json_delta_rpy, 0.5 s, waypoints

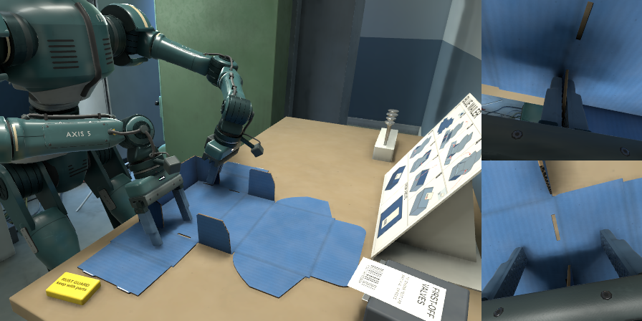R 475 -134 818, 37 0 -93, 1 -100 0, 90. L 432 94 824, -33 0 -94, 1 -100 0, 3. Base. Camera 856 -584 1210, -41 82 -39, 89 46 2

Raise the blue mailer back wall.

{"right": {"position": {"x": -1.4, "y": -0.7, "z": -17.8}, "rotation": {"roll": 0.4, "pitch": -2.1, "yaw": 0.2}}, "left": {"position": {"x": 5.8, "y": -1.4, "z": 13.8}, "rotation": {"roll": 0.1, "pitch": 0.0, "yaw": 0.4}, "grip": 0.31}, "base": {"forward": 0.4, "left": -0.2, "turn_left": 0.0}}
